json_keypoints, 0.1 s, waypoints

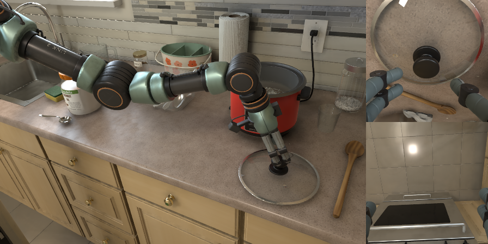R 656 -237 159, 0 0 -100, 0 100 0, 126, tips 0 -75 146, 12 74 147, -12 74 147. L 708 463 91, 34 18 -92, -47 88 0, 60, tips 0 38 145, 12 -38 146, -12 -39 146. Camera 816 -122 580, -45 69 -56, 87 49 -9
{"right": {"points": [656.7, -236.6, 279.4, 656.4, -309.8, 159.5, 656.3, -163.7, 159.4], "thumb": [0.0, -74.9, 145.6], "index": [11.5, 73.6, 146.7], "middle": [-11.5, 73.6, 146.7]}, "left": {"points": [666.5, 441.2, 201.3, 689.1, 498.3, 90.8, 726.6, 427.9, 90.8], "thumb": [0.0, 38.5, 145.4], "index": [11.5, -38.3, 146.3], "middle": [-11.5, -38.5, 146.5]}}

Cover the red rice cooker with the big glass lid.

{"right": {"points": [657.2, -237.0, 278.3, 657.0, -310.2, 158.3, 657.0, -164.1, 158.2]}, "left": {"points": [669.6, 442.8, 171.1, 694.9, 496.4, 60.9, 727.7, 433.8, 60.7], "thumb": [0.0, 34.4, 145.4], "index": [11.5, -33.3, 146.3], "middle": [-11.5, -33.5, 146.5]}}
